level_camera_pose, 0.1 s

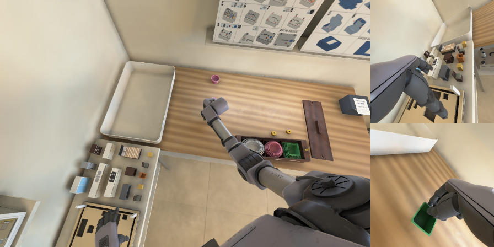R 135 863 438, 2 99 -12, -21 12 97, 0, tips 15 42 124, 21 55 125, 5 53 125, -11 40 59, -27 38 54. L -265 730 -144, -6 99 11, 51 12 -85, 96, tips 15 12 123, 26 -105 124, 5 -106 125, -16 -106 122, -40 -102 103. Base. Head -31 68. Camera 1731, 0 92 38, 100 0 0
R534716359502599488479512597000t500500500i500500500m500500500r500500500l500500500 L434683214494599511551512415096t500500500i500500500m500500500r500500500l500500500 B500500500 E500500

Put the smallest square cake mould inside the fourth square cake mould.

R533708360504599489456511589000t503524489i499488494m500487493r500501498l500501498 E501500
